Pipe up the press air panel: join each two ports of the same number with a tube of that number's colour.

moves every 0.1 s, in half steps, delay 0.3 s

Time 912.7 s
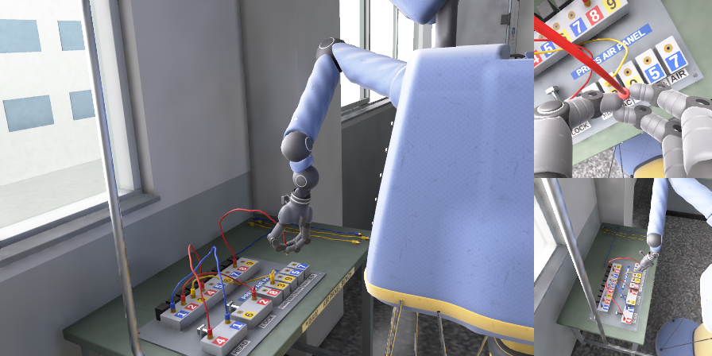C516 R511658595474595518586514549000t500489661i515516662m485498658e572513663

R541494558496470495500e655526521
R543496564498468492500e647524509
R548498573497464490500e647532500
R552500580497462490500e641538496
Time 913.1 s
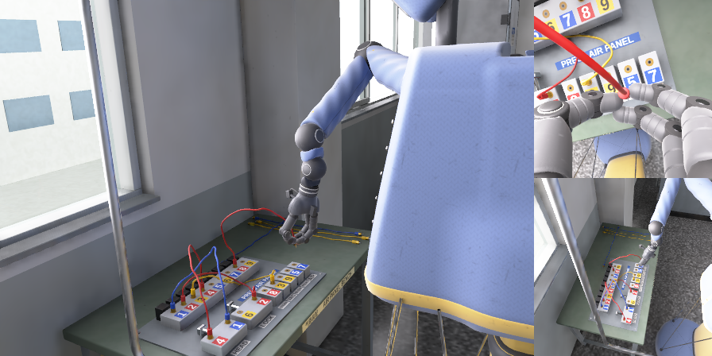C516 R519657608476597510574512566000t500489661i515516662m485498658e606518670

R552502586500462492500e623538491
R554508586501462491500e607558488
R552508586503464491500e596574487
R551508583503466491500e575564485
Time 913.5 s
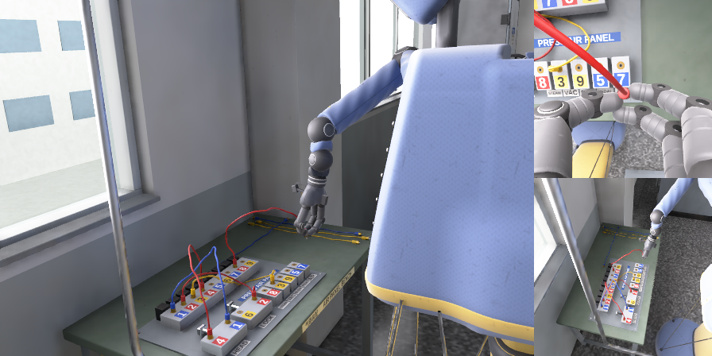C516 R531657626481598501554510584000t500489661i515516662m485498658e636525670

R543508572503470491500e555550487
R531504547502480493500e533534492
R512496519
Rt500522483i500474483m500489491
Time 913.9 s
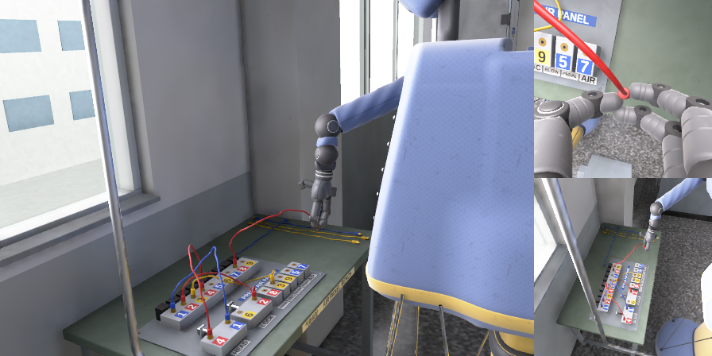C516 R542660644488599497530506595000t500489661i515516662m485498658e653538666

Rt500519486i500477485m500492493
R499496496502500499500t500516489i500479487m500494495
Rt500513492i500482490m500497497
R502498499t500512492i500483490
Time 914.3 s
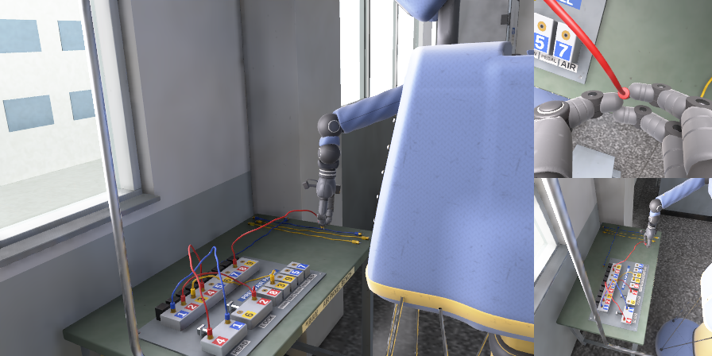C516 R545660649490599497525505597000t500489661i515515662m485498658e655540666

R511502509502496493500m500497497
R520510519504492486500e481506506
R524514524505490484500t500513491i500482489
R530516528507490481500t500512492i500483490
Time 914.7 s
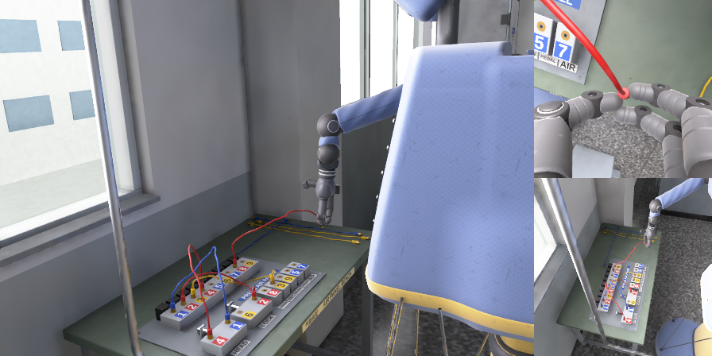C516 R545660649491600498524504597000t500488661i515515662m485499658e653539667

R531516532508490479500t500514490i500481488m500495496
R532518530508490479500t500517489i500479487m500494495
R527516525507490481500t500519487i500477486m500492494
R520512519506492486500t500521485i500476484m500490492
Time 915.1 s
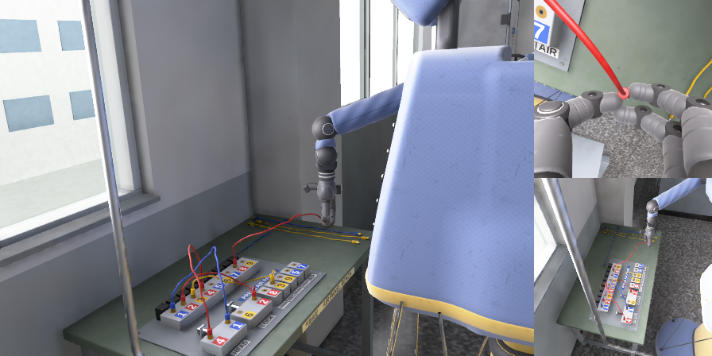C516 R551664656504600502517498599000t500488661i515515662m485499658e646539668

R511502509
R504498501t500517488i500478487m500493495
R501496497502500499500t500514491i500481489m500496497
Rt500512493i500483490m500497498
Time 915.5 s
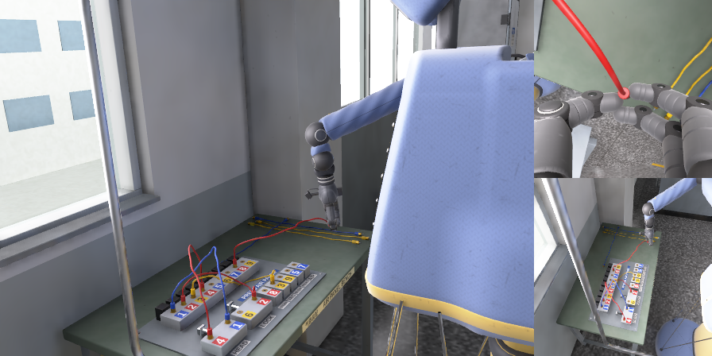C516 R556668662516599506510492599000t500489661i515516662m485498658e641538670

R501498497t500512492
R509500501501500497500
R516500505503500495500
R519500509502500493500
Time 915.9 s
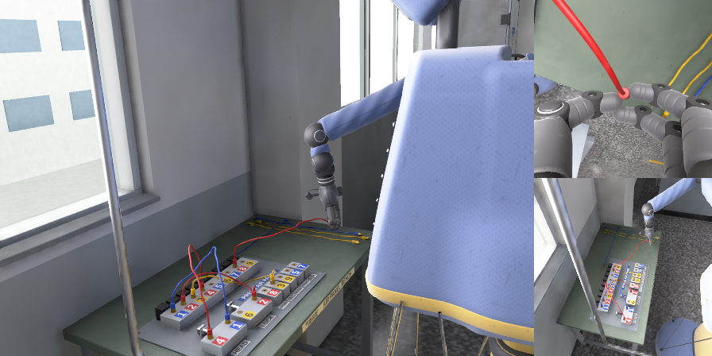C516 R557668662516598507510491599000t500488661i515515662m485499658e640538670

R518500509502500493500
R509500503
hold
hold
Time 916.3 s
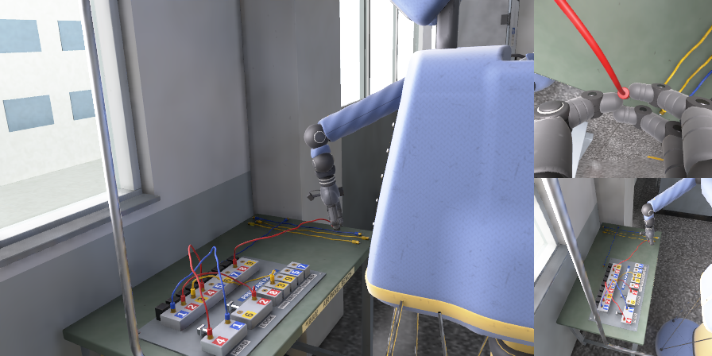C516 R560669664520598508509490599000t500488661i515515662m485499658e639539670

R501496497
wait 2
R506498500501500497500
R512498505
R513498507501502496500
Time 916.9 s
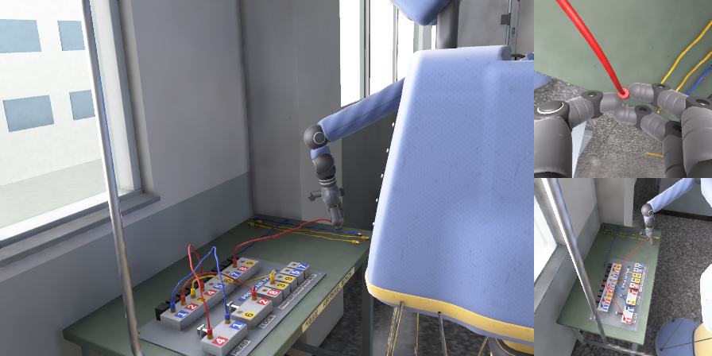C516 R561669664521597509509489599000t500488661i515515662m485499658e639539670

R511498503
R494490487499504504500
R473482468496508514500
R450470446493514523500
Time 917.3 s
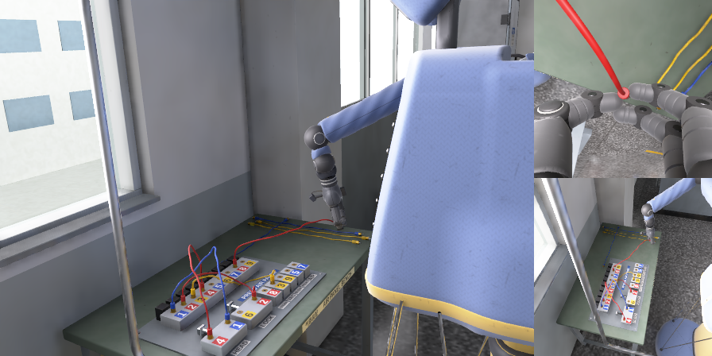C516 R563669666524597509509489599000t500488661i515515662m485499658e639539670

R435464432491520532500t500513491i500482489m500496496
R428464422492524534500
R425466412492528534500t500516490i500480488m500495496
R425472406495532531500t500518488i500478487m500493495
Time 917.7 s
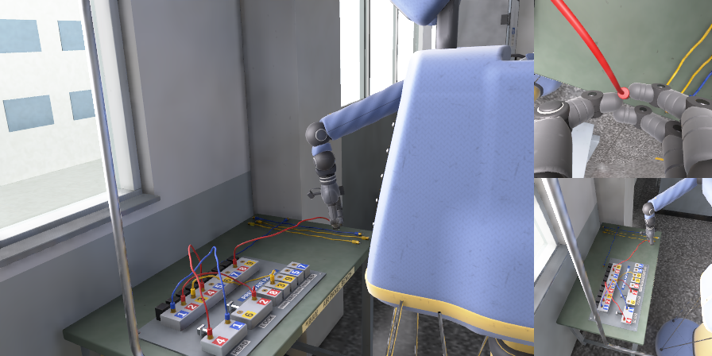C516 R555665658511599504519494598000t500488661i515515662m485499658e646540669

R425478400498538526500t500520486i500477485m500491493e478488505
R425486393498542521500t500522484i500475484m500490492e441480512
R426490391500544519500t500524482i500473482m500488490e415486516
R436494401501542516500e400490514
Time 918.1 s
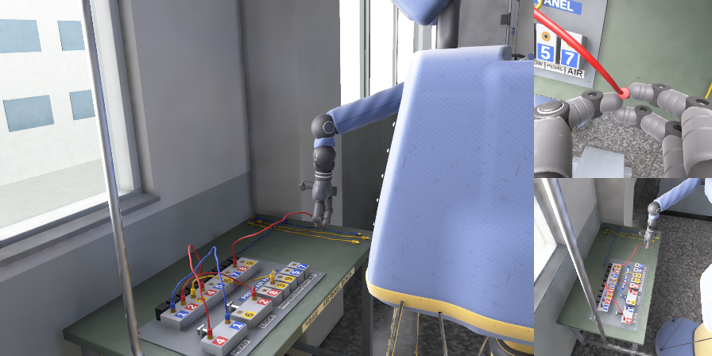C516 R538659638488599501541504591000t500489661i515515662m485499658e644539669

R444498413502538514500e390490509
R451500423504536511500t500523483m500489491e386500504
R458500431503532510500i500474483e387508500
R463500440503528510500t500524482i500473482e387504493
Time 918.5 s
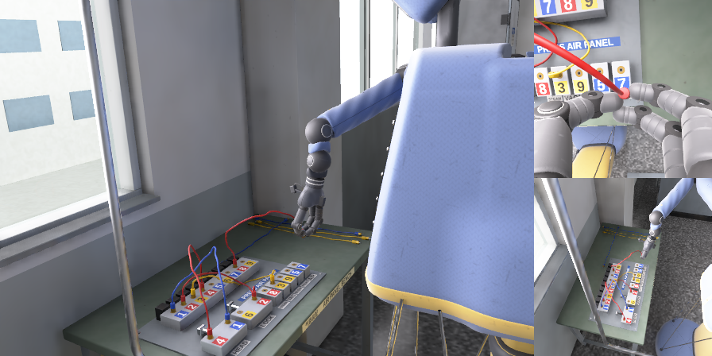C516 R522658616477597507567510574000t500489661i515516662m485498658e618535672

R466504444505528509500m500488490
R466504444504528507500t500522484i500475484m500490492
R467502447504526505500t500523482i500473482m500488490
R468504451506526505500
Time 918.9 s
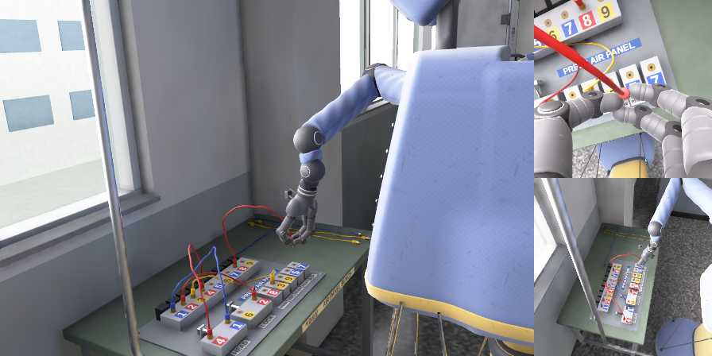C516 R512659602472595516582515556000t500489661i515516662m485498658e588535670

R471506453506526505500
R471506453506526505500e362492440
R472508456508526504500e365494431
R471512454508526504500e374502424
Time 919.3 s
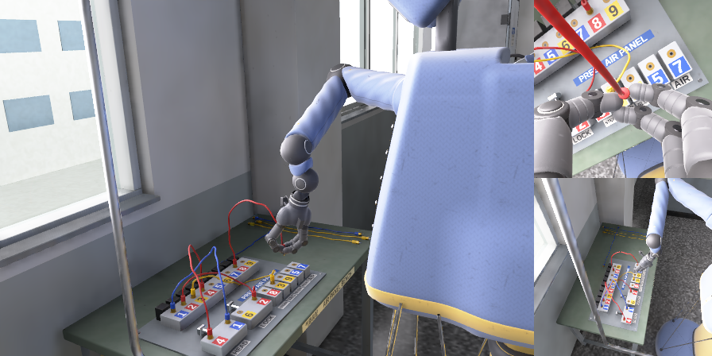C516 R505660591471593525591518539000t500489661i515516662m485498658e556533661

R474516456507524502500e388508422
R474514458507522502500e390500415
R475522460509522501500e394496407
R477534461511520501500e400502401
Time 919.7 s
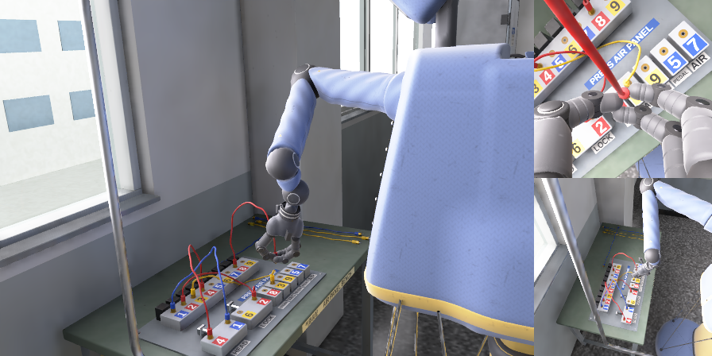C516 R498663582474590534596519521000t500489661i515516662m485498658e527533643

R480534462510518499500e413502403
R481526466508516498500e428488409
R486522475506512498500e449488430
Re481496472
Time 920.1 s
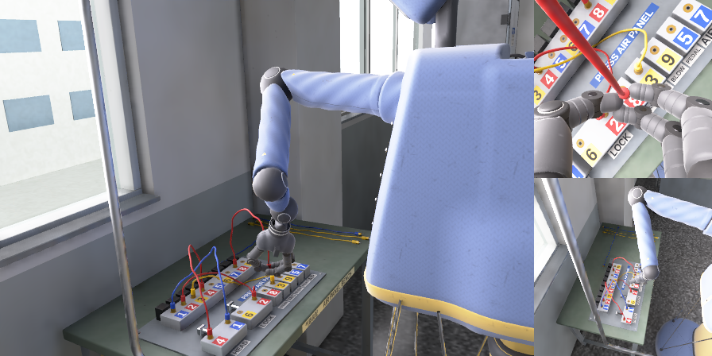C516 R493670574479588543598520507000t500489661i515516662m485498658e504532621

R501500497t500523483i500474483m500489491
Rt500520486i500476485m500492493
Rt500516489i500479487m500494495
Rt500513491i500481489m500497497
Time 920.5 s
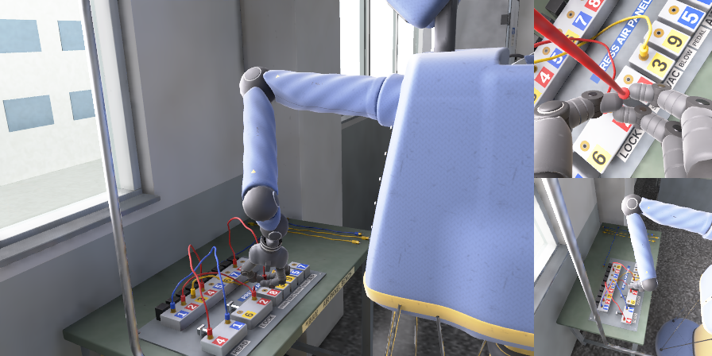C516 R490674570483586548598519501000t500489661i515516662m485498658e497530611

Rt500512493i500482490
Rt500512492
hold
hold
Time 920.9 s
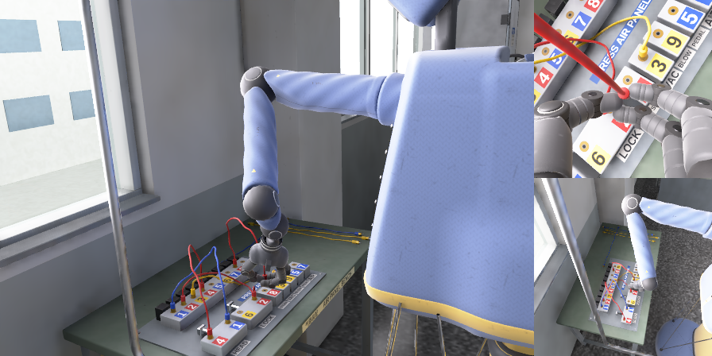C516 R490674570483586547598519501000t500488661i515515662m485499658e496531611

R500506513497498497500e514482519
R496514526492496494500e527468533
R495518531489496493500t500514490i500481488m500495496e541480552
R497520530490498495500t500517489i500479487m500494495e548502560
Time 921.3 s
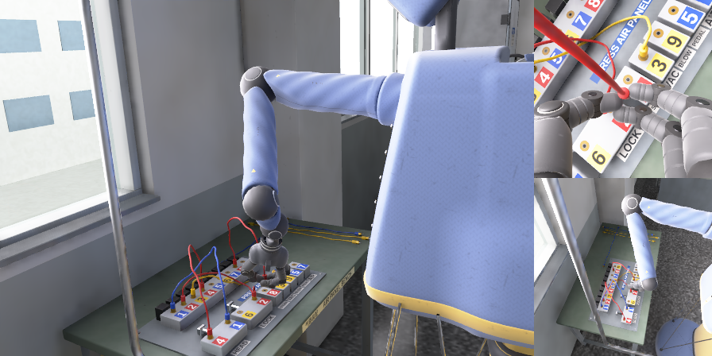C516 R490674570484587547598518501000t500488661i515515662m485499658e497529612

R500518519494498495500t500519487i500477486m500492494e535514544
R499514504t500516489i500480487m500494495e514514519
Rt500512492i500482489m500497497e505512511
hold
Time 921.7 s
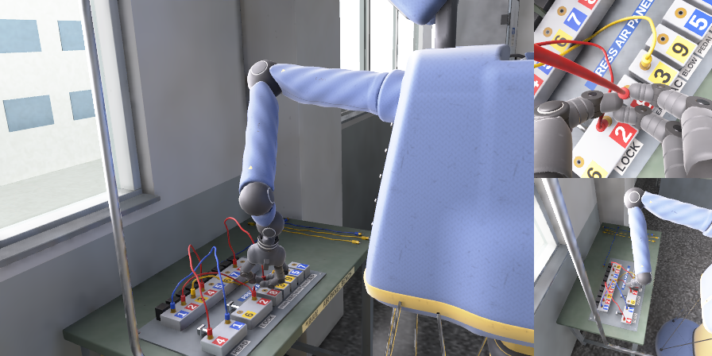C516 R489679577487590541599513502000t500489661i515516662m485499658e504528621

R501498497i500483490
hold
hold
hold
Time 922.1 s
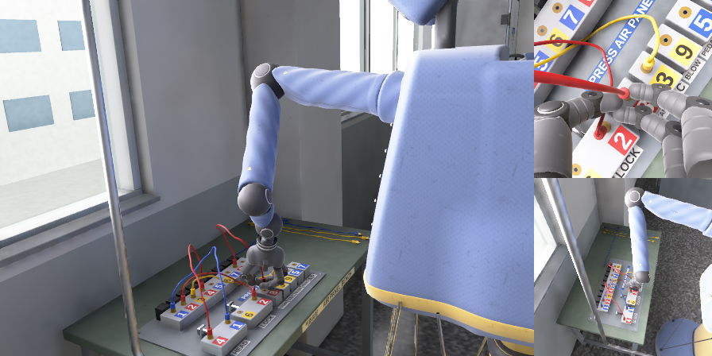C516 R489681577487590541599513503000t500488661i515515662m485499658e504529621

hold
hold
hold
hold
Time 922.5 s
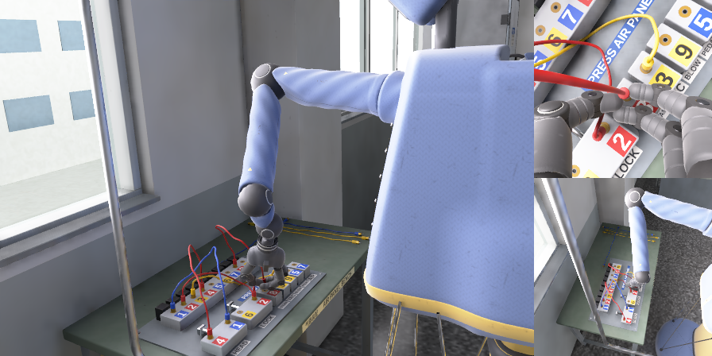C516 R489681578487590541599513503000t500488661i515515662m485499658e505529621

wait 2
R499500498
R499502498
R501502497
R501502497
R501502496
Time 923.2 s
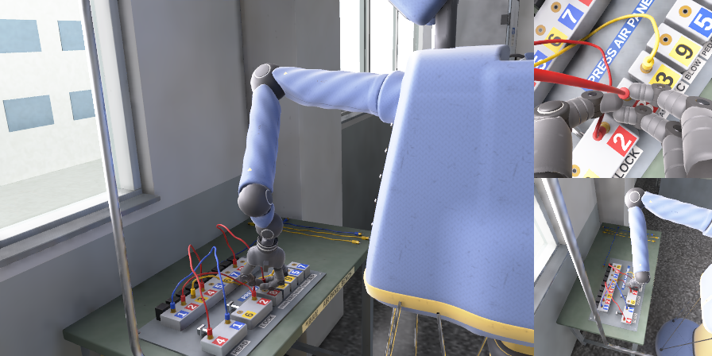C516 R489681578487590541599513503000t500488661i515515662m485499658e504529621

R501502496t500513491i500482489
R501504497t500515490i500480488m500494496
R504504499t500517488i500478487m500493495
R501504497t500520486i500476485m500491493
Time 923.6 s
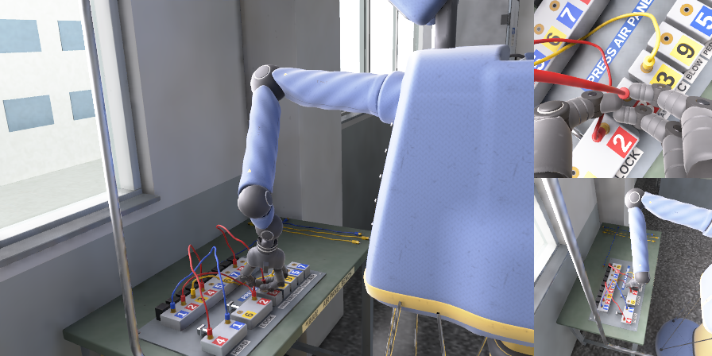C516 R489682578487590541599513503000t500488661i515516662m485499658e504530621

R501506496t500522484i500475484m500490492
Rt500524482i500473482m500488490
R501506497m500488491
hold
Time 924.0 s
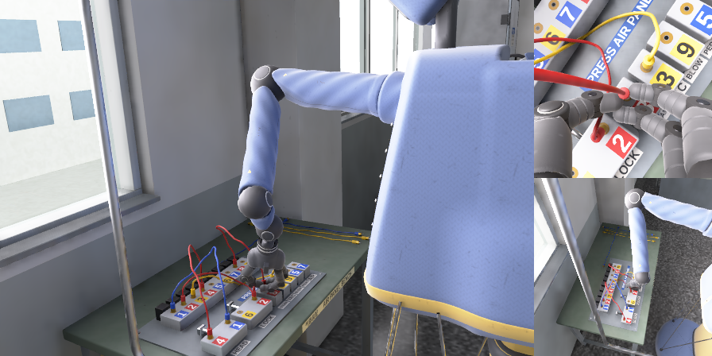C516 R489682578487590541599513503000t500489661i515516662m485498658e504531621

hold
R503506497
R503508497
R503510495
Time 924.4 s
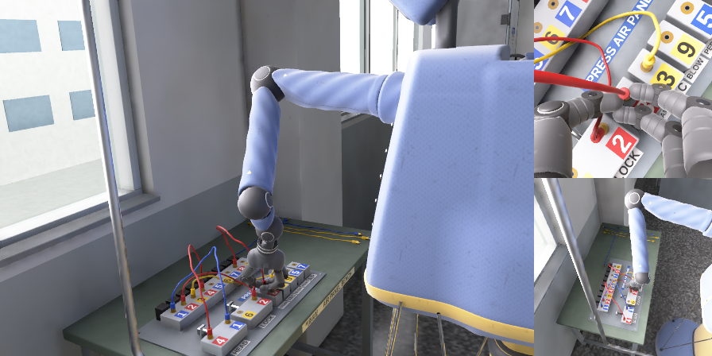C516 R489683578487590541599513503000t500489661i515516662m485498658e504531621

R503510495
R503512495t500524480i500475486
hold
hold
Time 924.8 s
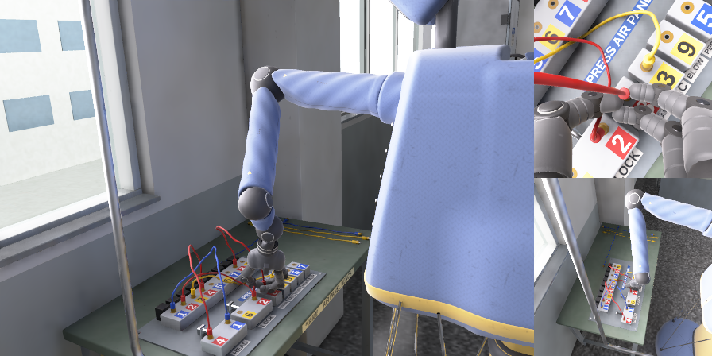C516 R489683577487590541599513503000t500489660i515516661m485498658e504531621

hold
hold
hold
hold
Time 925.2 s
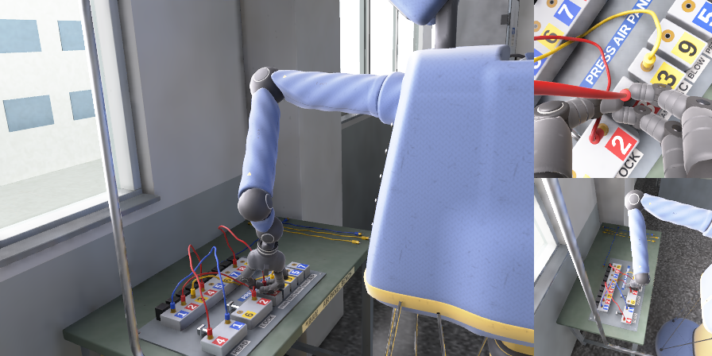C516 R489684577487590541599513503000t500489660i515516662m485497657e504532621

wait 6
Rt500523482i500474485
R503504495t500514491i500485493m500494495
R501500496t500501500i500498500m500499500
R501498497t500499500i500501500m500501500
Rt500497500i500503500m500503500
Rt500496500i500504500m500504500
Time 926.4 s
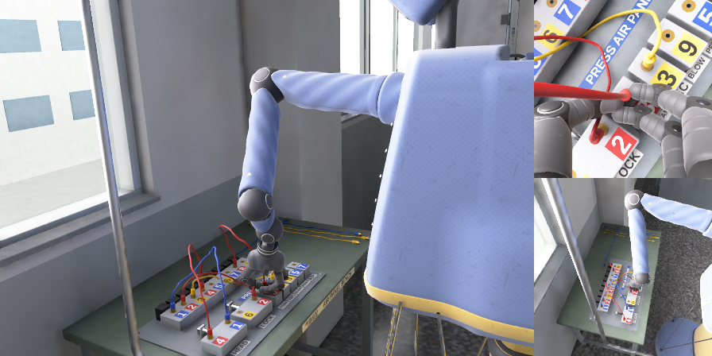C516 R489684577487590541599513503000t500489660i515516662m485497658e504532621

R499496498498500501500t500493499i500506499m500512500
R499492498494496500500t500494499m500516502
R502486499489488497500i500500498m500514502
R504480499484482497500i500496499m500509502e581502586
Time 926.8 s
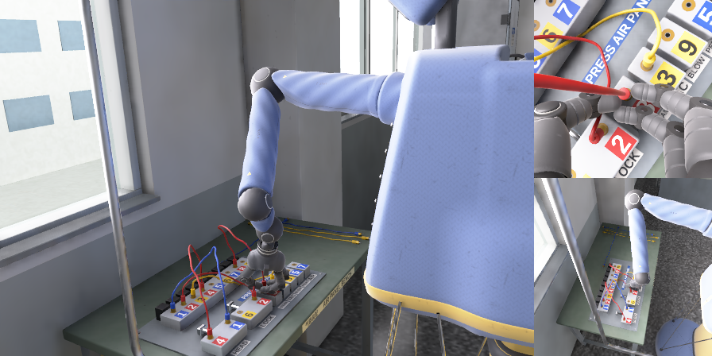C516 R489684577487591540599513503005t500484660i515520662m485502658e504531622

R504476499480476496500m500505501e609522609
R503476501480476496500e618530604
R501476502482478497500e606526584
R499484498487484498500
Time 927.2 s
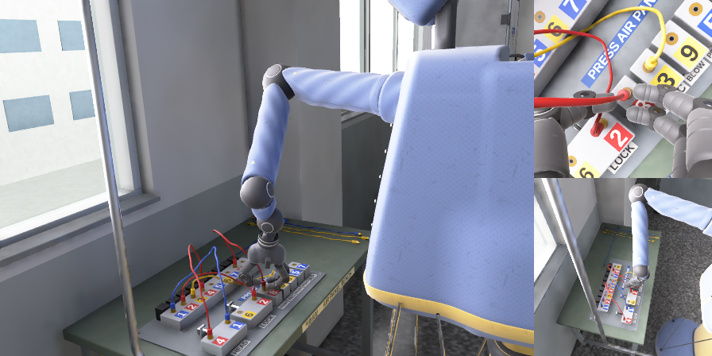C516 R490680577486595528598511514015t500480659i515519661m485517660e520532637

R497488497493492498500
hold
hold
hold
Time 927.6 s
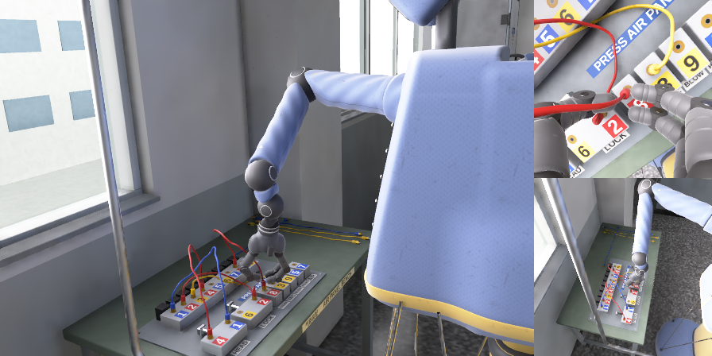C516 R489677578485597517596510525015t500480659i515518660m485518660e534534648

hold
hold
R504500499
R504500499
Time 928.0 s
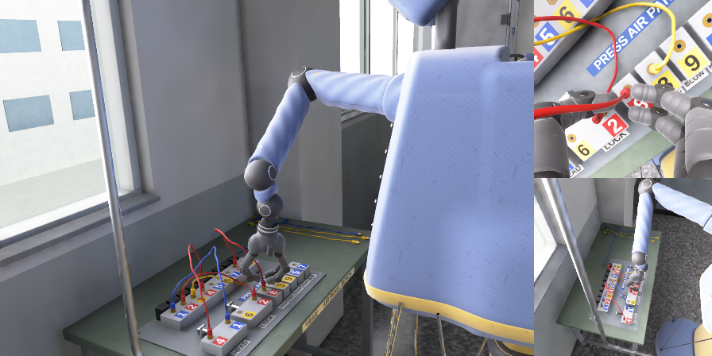C516 R489677578485597517596510525015t500480659i515518660m485518660e535534649

hold
hold
R497496497497500499500t500505500i500494500m500495500
R492496496494500495500
Rt500505500i500494500m500495500
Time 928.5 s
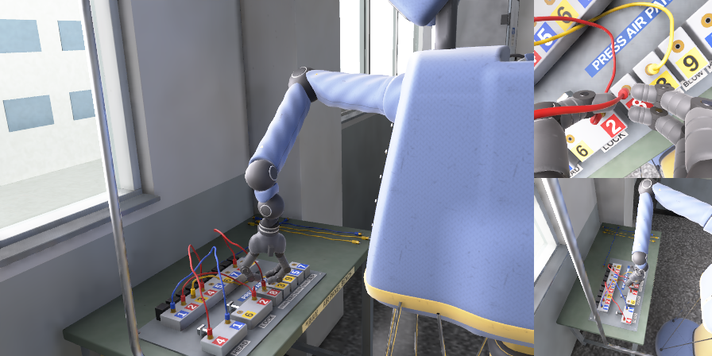C516 R490677578485597517596510525015t500480659i515518660m485518660e535535649

R499498498t500504500i500494500m500495500
Rt500503500i500494500m500495500
R501500497t500504500m500495500
R503504497t500504500i500495499m500495500
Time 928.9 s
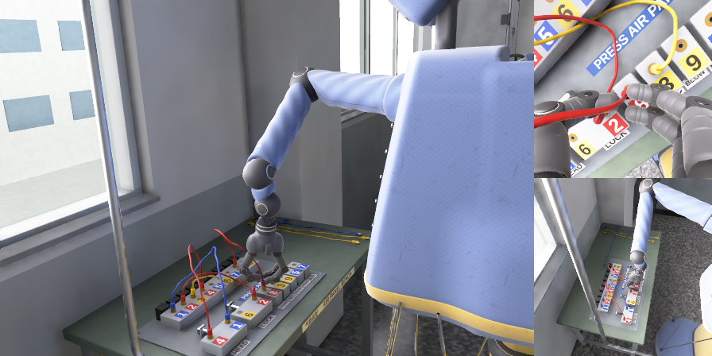C516 R489677578488598514597509525005t500486659i515512661m485513660e536534650

R505508496t500504500i500494499m500495500
R506516498t500499500m500495500
R506522498t500503498i500497498m500498498
R504524501t500506497i500496497m500496497
